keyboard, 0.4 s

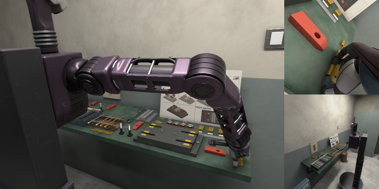R 336 471 580, 11 99 -6, 48 -1 88, 16, tips 14 19 90, 14 57 91, 5 38 53, -8 36 47, -18 35 42. Base. Camera 469, -1 29 96, 100 5 0

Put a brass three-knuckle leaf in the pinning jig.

> d1 r8
